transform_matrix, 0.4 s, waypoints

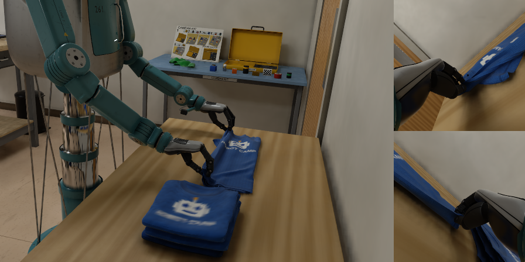R 545 -222 35, 54 0 -84, 84 1 54, 0, tips 13 45 122, 23 54 124, 5 58 125. L 542 205 35, 53 0 -85, -85 -1 -53, 0, tips 17 -43 122, 23 -58 125, 4 -57 124. Base. Camera 734 -1232 535, -20 92 -34, 97 24 7
right matrix: -0.011 0.844 0.537 0.545 1.000 0.013 0.000 -0.222 -0.007 0.537 -0.844 0.035; gripper: 0.000; thumb: 0.013 0.045 0.122; index: 0.023 0.054 0.124; middle: 0.005 0.058 0.125
left matrix: 0.005 -0.847 0.532 0.542 -1.000 -0.008 -0.005 0.205 0.008 -0.532 -0.847 0.035; gripper: 0.000; thumb: 0.017 -0.043 0.122; index: 0.023 -0.058 0.125; middle: 0.004 -0.057 0.124
base: 0.000 0.000 0.000

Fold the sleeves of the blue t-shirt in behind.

right matrix: -0.011 0.846 0.533 0.573 1.000 0.009 0.007 -0.222 0.001 0.534 -0.846 0.062; thumb: 0.020 0.075 0.104; index: 0.020 0.034 0.114; middle: 0.005 0.044 0.118
left matrix: 0.005 -0.849 0.528 0.570 -1.000 -0.005 0.001 0.207 0.001 -0.528 -0.850 0.061; thumb: 0.020 -0.074 0.104; index: 0.019 -0.035 0.113; middle: 0.005 -0.045 0.118
